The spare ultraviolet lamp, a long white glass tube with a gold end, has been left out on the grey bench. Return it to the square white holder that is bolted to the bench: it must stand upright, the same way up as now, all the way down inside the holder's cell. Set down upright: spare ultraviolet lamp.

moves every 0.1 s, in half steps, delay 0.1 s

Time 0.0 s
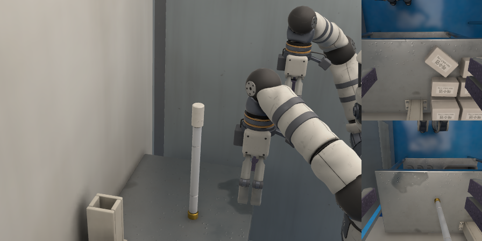C525 R578623537500600500477500403120e620596580 L543638461500600500477500403120e580609412

hold
L499500506503502506500
L497498517506504513500
L493496532512506522500
L489494544515508530500e502508486
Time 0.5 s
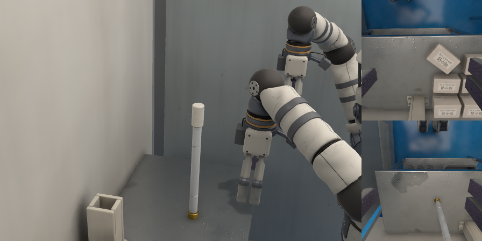C525 R578623537500600500477500403120e620596580 L543638463495600502475501403120e581609411

L486494551518508535500e491520483
L485492555521510539500e485528480
L487494553521510539500e479532483
L487490555521510539500e479532483
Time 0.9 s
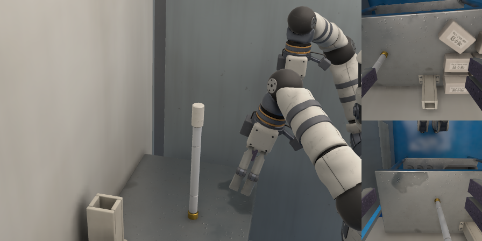C525 R578623537500600500477500403120e620596580 L540636472473595514469505405120e580611409

L487492555521510539500e482528487
L487492555523510539500e482528489
L487492555523510539500e486526488
L487490555521510539500e490520489
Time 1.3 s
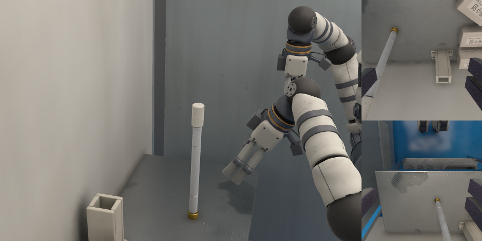C525 R578623537500600500477500403120e620596580 L538635481454585526462508408120e576616407

L487492553521510539500
L489492553521510539500
L489492553521510539500
L489492555521510539500
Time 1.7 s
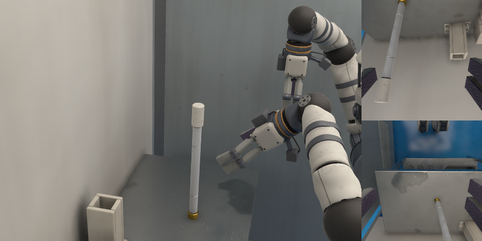C525 R578623537500600500477500403120e620596580 L536633491436566539455509411120e575619406

L489490555521512539500
L489490553521512539500
L489490553521512541500e475520510
L489492553521510539500
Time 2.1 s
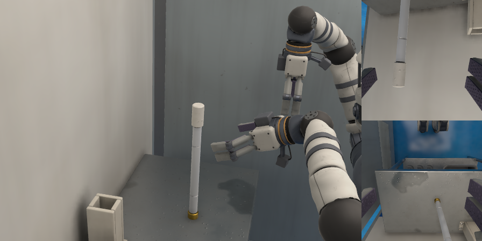C525 R578623537500600500477500403120e620596580 L533631503424539552446507416120e573620406

L491492554521510539500
L491492554521510539500
L492492548518510535500
L492494538515508530500
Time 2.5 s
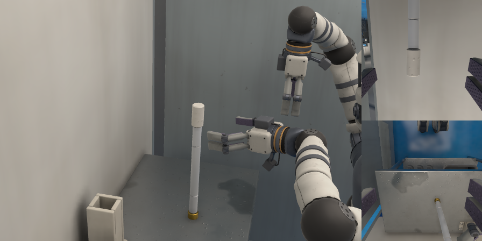C525 R578623537500600500477500403120e620596580 L531630512421516559440503420120e567623411

L496496525512506520500
hold
hold
hold
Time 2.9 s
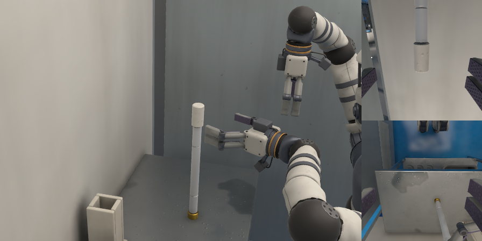C525 R578623537500600500477500403120e620596580 L530629517422500563437500422120e563627414

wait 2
L489500508
L477500518500500500460
L461502533500500500460
L450502541500500500460
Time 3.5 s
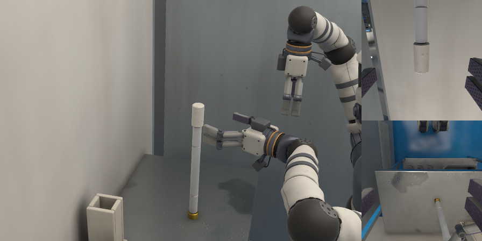C525 R578623537500600500477500403120e620596580 L529629519423500563437500423120e562627416

L445502546
L446502543
L455502536500500500462
L466500526
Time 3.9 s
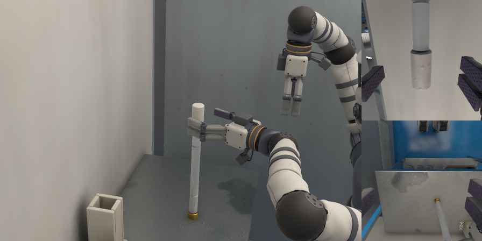C525 R578623537500600500477500403120e620596580 L519629527423500563437500423093e558628423

L482500513
L493500505
hold
hold
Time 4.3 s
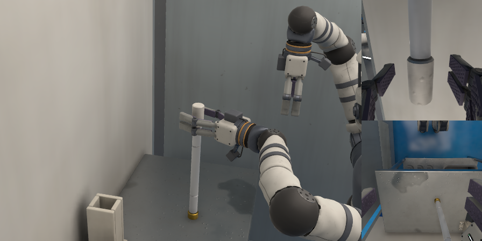C525 R578623537500600500477500403120e620596580 L514629530423500563437500423078e557629426

hold
hold
L500500500500500500460
L500500500500500500460
L500500500500500500460
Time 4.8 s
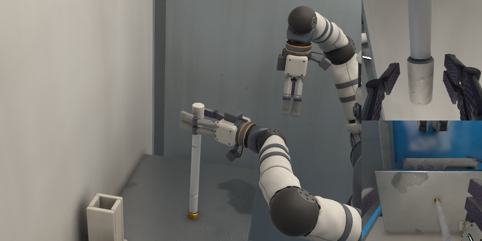C525 R578623537500600500477500403120e620596580 L514629530423500563437500423054e557629426

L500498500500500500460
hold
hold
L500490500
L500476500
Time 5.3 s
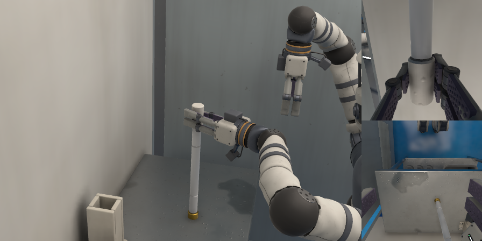C525 R578623537500600500477500403120e620596580 L514629530423500563437500423030e557629426

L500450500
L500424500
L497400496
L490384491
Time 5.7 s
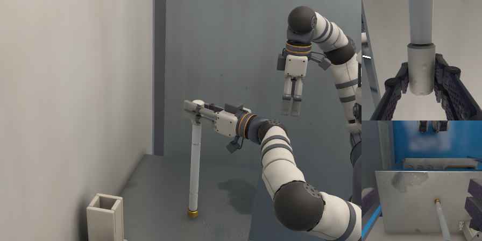C525 R578623537500600500477500403120e620596580 L514623530423500563437500423031e559624426

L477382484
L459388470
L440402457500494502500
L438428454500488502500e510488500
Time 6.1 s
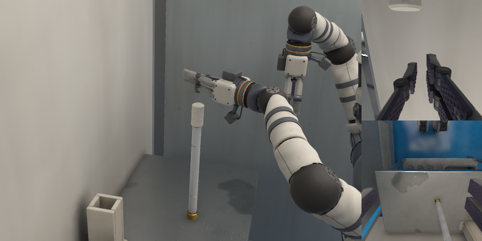C525 R578623537500600500477500403120e620596580 L511602528423501563437500423014e565615426

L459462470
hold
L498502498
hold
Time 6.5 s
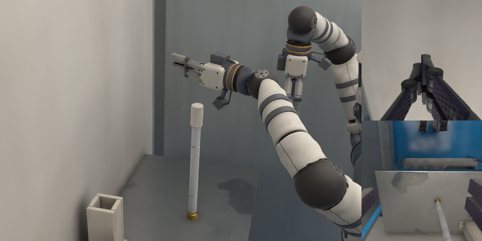C525 R578623537500600500477500403120e620596580 L502590522420501560440500420000e567613427

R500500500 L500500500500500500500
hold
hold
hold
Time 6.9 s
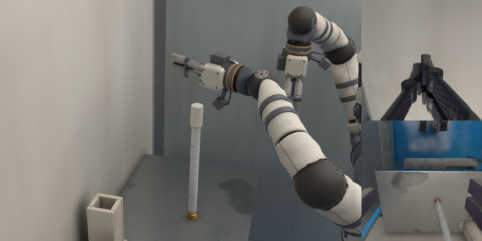C525 R578623537500600500477500403120e620596580 L502590522420500559441500420000e567613427

L500500500500500500540
L500500500500500500540
L500500500500500500540
L500500500500500500540
L500500500500500500540
L500500500500500500538
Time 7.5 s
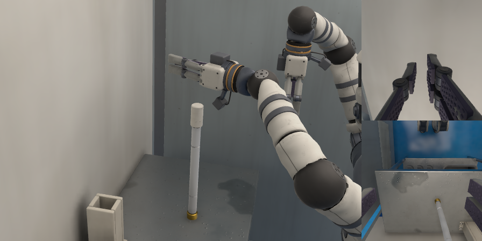C525 R578623537500600500477500403120e620596580 L502590522420500559441500420016e567613427

hold
hold
hold
hold
L504506501500500500530
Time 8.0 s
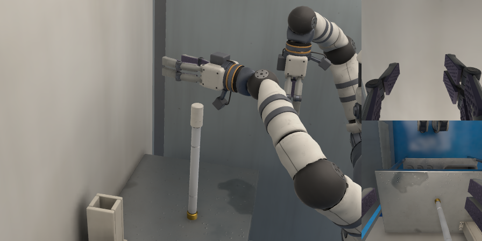C525 R578623537500600500477500403120e620596580 L502590522420500559441500420066e567613427

L509516507
L521534515500502500500
L530552521500504500500
L539568528500506500500
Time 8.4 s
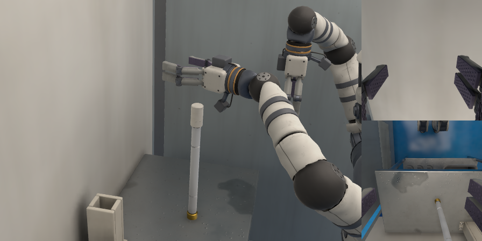C525 R578623537500600500477500403120e620596580 L504593523420500560440500420096e566614427

L541580530500506500500
L537588528500506500500
L530596523
L519596515
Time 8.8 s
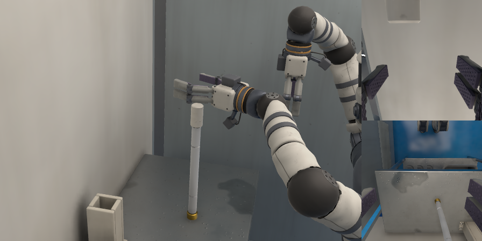C525 R578623537500600500477500403120e620596580 L511607528422500562438500422096e563618426

L507592507
L500580502500500500480
L500560500
L500538500
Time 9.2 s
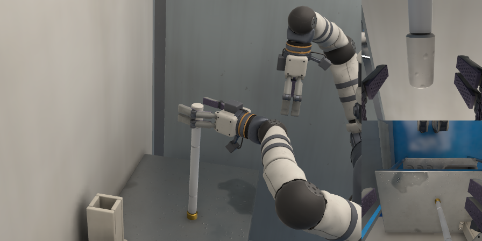C525 R578623537500600500477500403120e620596580 L514624530422500563437500422096e558625426

hold
hold
hold
hold
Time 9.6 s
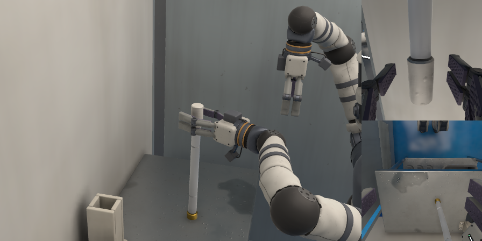C525 R578623537500600500477500403120e620596580 L514629530422499563437500422076e557628426

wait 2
L500500500500500498460
L500500500500500498460
L500500500500500500460
hold
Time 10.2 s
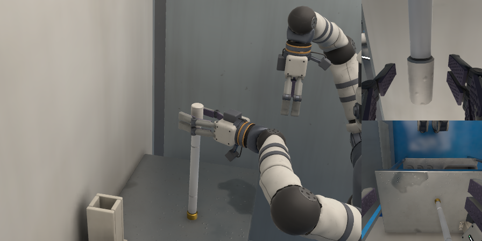C525 R578623537500600500477500403120e620596580 L514629530422500563437500422076e557628426

hold
L500500500500500500460
L500500500500500500463
hold
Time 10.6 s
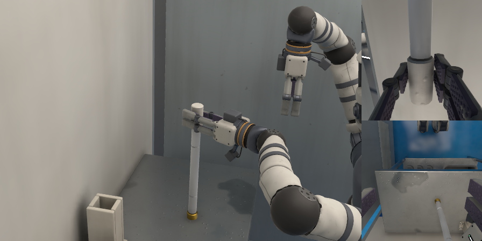C525 R578623537500600500477500403120e620596580 L514629530422500563437500422036e557628426

hold
hold
L500492500
L500476500
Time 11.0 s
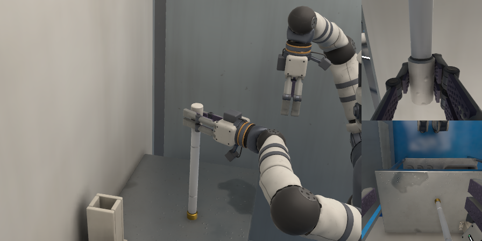C525 R578623537500600500477500403120e620596580 L514629530422500563437500422029e557628426

L500450500
L500422500
L497400496
L490384491e529456501
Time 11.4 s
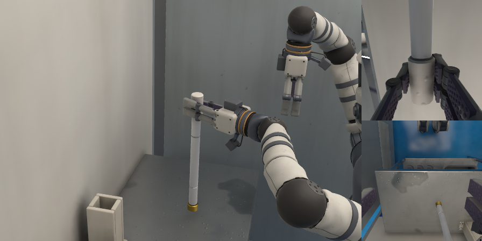C525 R578623537500600500477500403120e620596580 L513621530422500563437500422029e559624426

L477380484
L461386472
L442398457502496502500
L424416444502486502500
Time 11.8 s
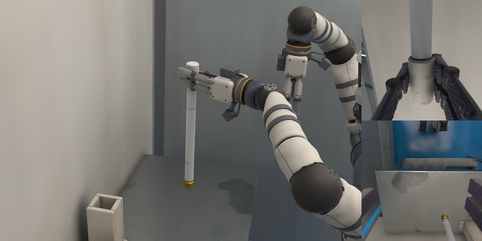C525 R578623537500600500477500403120e620596580 L510600527422501563437500422029e565615426

L408436434500476502500
L399456430500470502500
L396470426500470502500
L394484422500470500500
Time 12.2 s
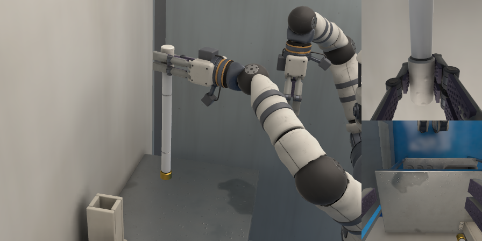C525 R578623537500600500477500403120e620596580 L491586515414500552448500414029e567612428

L392494423500472500500e483514521
L392500425500474500500e478520526
L396502426502476502500
L403504431500478500500
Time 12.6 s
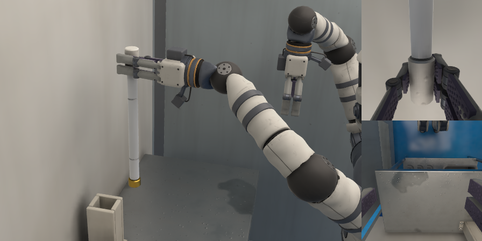C525 R578623537500600500477500403120e620596580 L472584500407500537463500407029e565614432

L421504442500480500500
L442504459500486500500
L463502474500490502500
hold
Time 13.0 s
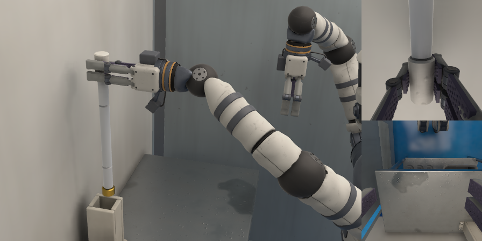C525 R578623537500600500477500403120e620596580 L458584490404500527473500404029e561616439

hold
hold
L500502500
hold
hold
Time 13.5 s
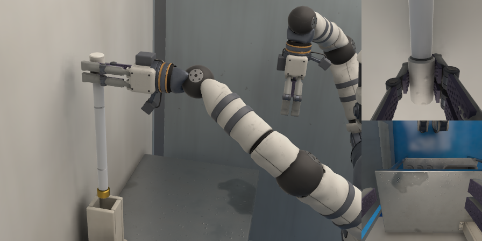C525 R578623537500600500477500403120e620596580 L457584489403500525475500403029e561617441

hold
L500502500
hold
hold
hold
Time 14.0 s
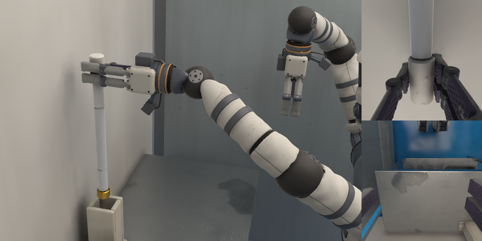C525 R578623537500600500477500403120e620596580 L456584489403500525475500403029e561617441

L502512500
L504526499
L502540500
L502548500
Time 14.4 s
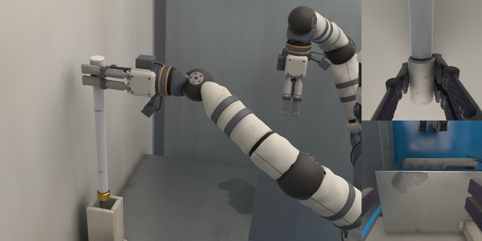C525 R578623537500600500477500403120e620596580 L457586489403500525475500403029e561617439

L500562500e490524463
L500578500e487532460
L498592500e487538462
L500600500e486540464
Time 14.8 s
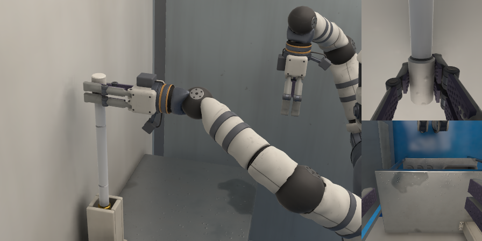C525 R578623537500600500477500403120e620596580 L457596489403499525475500403029e559621432

L500600500e488546464
L500594500e487546472
L498586500
L498566502
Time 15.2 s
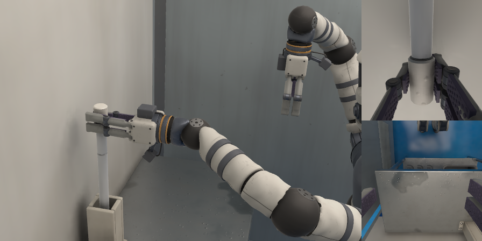C525 R578623537500600500477500403120e620596580 L457616489403499525475500403029e557630425

L500544500
L502528500
L500512500500500498500
hold
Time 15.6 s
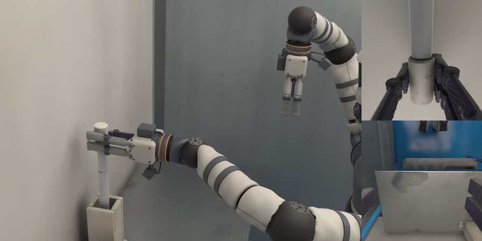C525 R578623537500600500477500403120e620596580 L457626489403499525475500403029e555635423

hold
L500504500
hold
L500500500
hold
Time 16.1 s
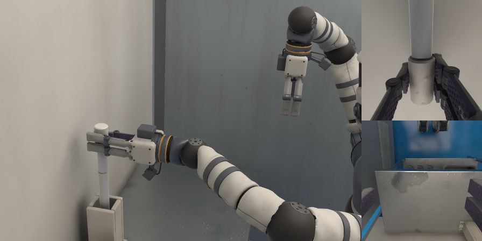C525 R578623537500600500477500403120e620596580 L457626489403500525475500403029e555635423

hold
L500500500500500500500
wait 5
L500500500500500500533
hold
hold
hold
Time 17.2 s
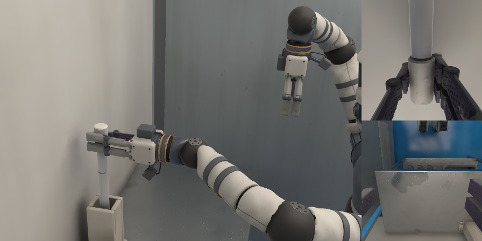C525 R578623537500600500477500403120e620596580 L457626489403500525475500403029e555634423

hold
hold
hold
hold
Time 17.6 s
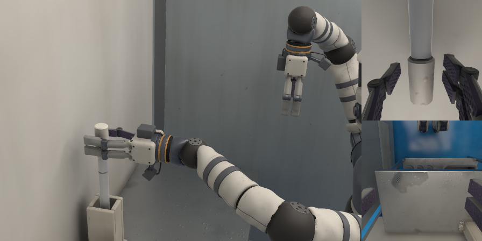C525 R578623537500600500477500403120e620596580 L457626489403500525475500403062e555634423

L506500497500500500540
L519502495500500500540
L539504489500500500540
L556502485500500500540
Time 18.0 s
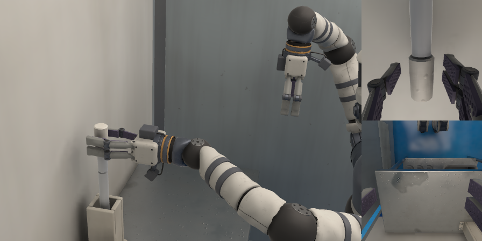C525 R578623537500600500477500403120e620596580 L459626489403500525475500403062e556634422

L574500480500500500540
L585500478500500500540
L589502475500500498526
L584500478
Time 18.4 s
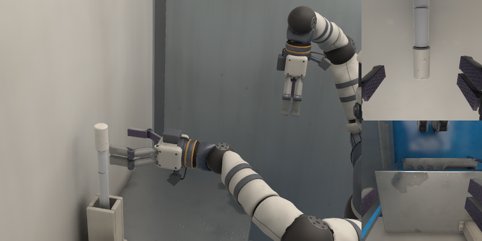C525 R578623537500600500477500403120e620596580 L473627485403499525475500403102e560634413

L570500480
L553500487
L533500492500500500500
hold
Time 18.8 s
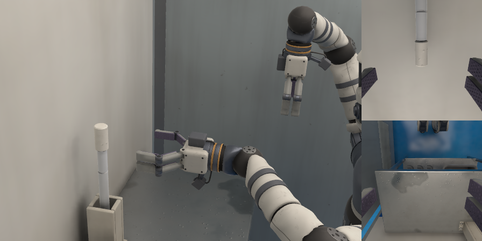C525 R578623537500600500477500403120e620596580 L485626482403500526474500403120e566634405

hold
hold
hold
hold
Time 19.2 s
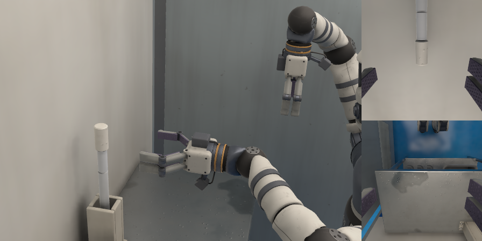C525 R578623537500600500477500403120e620596580 L487627481403500525475500403120e566634404

hold
hold
hold
hold
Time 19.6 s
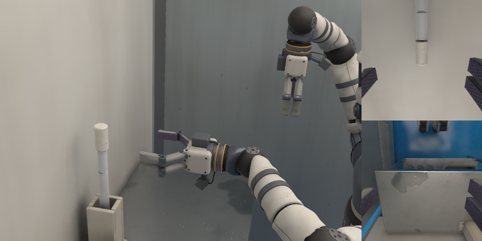C525 R578623537500600500477500403120e620596580 L487627481403500525475500403120e566634404

done
